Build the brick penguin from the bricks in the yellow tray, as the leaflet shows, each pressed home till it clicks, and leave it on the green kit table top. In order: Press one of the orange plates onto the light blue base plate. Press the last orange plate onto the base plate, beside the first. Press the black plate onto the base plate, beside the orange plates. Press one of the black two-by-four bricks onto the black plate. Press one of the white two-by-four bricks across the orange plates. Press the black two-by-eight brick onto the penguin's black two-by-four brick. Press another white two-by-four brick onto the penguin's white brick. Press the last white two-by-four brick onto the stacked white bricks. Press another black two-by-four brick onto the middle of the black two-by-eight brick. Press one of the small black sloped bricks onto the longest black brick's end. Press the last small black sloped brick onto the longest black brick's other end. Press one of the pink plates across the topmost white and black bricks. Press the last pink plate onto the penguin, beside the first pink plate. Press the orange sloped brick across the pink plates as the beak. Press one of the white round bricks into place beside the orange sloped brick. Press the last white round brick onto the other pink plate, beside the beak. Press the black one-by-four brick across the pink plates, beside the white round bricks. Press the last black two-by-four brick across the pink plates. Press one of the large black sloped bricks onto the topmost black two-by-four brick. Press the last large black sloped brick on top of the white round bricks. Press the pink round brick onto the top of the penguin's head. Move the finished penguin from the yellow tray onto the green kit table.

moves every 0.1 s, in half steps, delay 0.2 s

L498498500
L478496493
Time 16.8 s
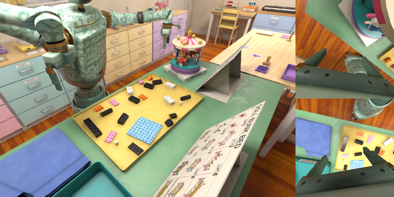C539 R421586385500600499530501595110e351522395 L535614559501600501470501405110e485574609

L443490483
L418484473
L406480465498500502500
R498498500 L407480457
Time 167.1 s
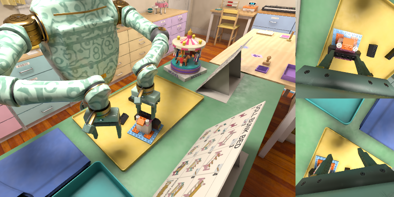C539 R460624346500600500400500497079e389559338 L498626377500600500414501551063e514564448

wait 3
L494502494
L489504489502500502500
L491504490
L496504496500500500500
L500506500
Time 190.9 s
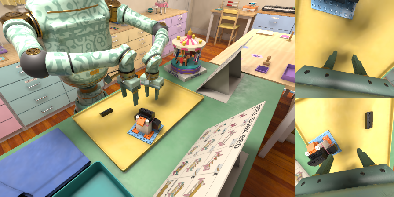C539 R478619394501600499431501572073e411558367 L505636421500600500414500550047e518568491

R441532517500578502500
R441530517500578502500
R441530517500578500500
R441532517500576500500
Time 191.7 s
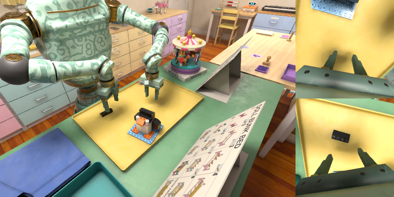C539 R452634402500600500541500591078e398559359 L505636421500600500414500550047e518568491

R467528510500542500500
R476522507500530500500
R486514505500516500500
R494508502500506500500
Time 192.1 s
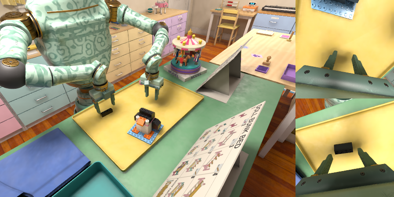C539 R443641404500600500572500570078e394562358 L505636421500600500414500550047e518568491

R498504500500502500500
hold
hold
hold
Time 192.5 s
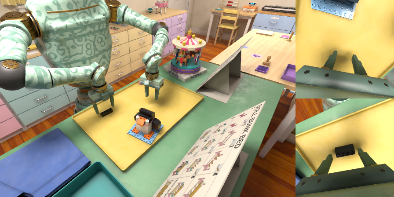C539 R442643404500600500576500566078e393563358 L505636421500600500414500550047e518568491

hold
R500510502
R500520502
R498524502
R498520500
R500512500
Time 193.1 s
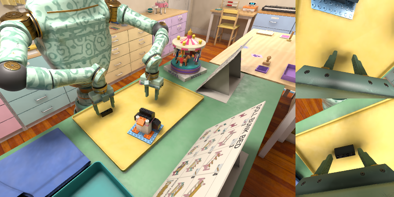C539 R442644404500600500575500566078e393565359 L505636421500600500414500550047e518568491

R500506500
hold
hold
R500498500500500500460
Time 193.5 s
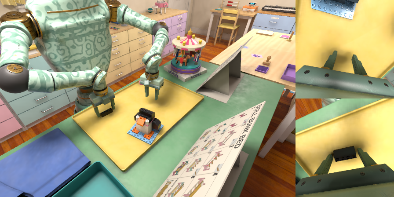C539 R442648404500600500575500566078e393567359 L505636421500600500414500550047e518568491

R500498502500500500460
R500500502500500500460
R498500500500500500490
R498498500500500500490
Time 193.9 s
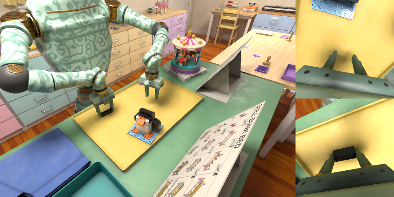C539 R442648404500600500575500566062e393567359 L505636421500600500414500550047e518568491

R500498500500500500490
hold
hold
hold
hold
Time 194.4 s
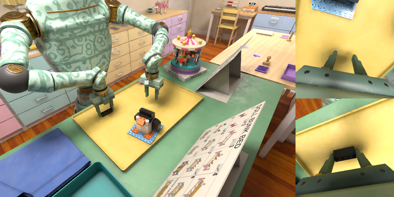C539 R442648404500600500575500566062e393567359 L505636421500600500414500550047e518568491

hold
R504490498500494500500 L498498508500494500500
R510478493500488500500 L495498516500486500500
R521462485500476500500 L490498531500472500500
R533448476500464500500 L487500545500460500500
R546442469500452500500 L483498561500444500500
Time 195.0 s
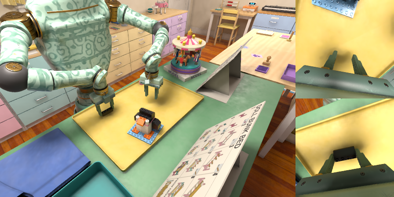C539 R443646404500600500572500569062e394565359 L504636423500600500411500546047e519568493

R556440463500440500500e516474501 L480498575502432502492
R564440456500430500500 L477500583502422502500
R569440452500424498500 L473502590502416500500
R571442450500422498500 L473504592502416500500
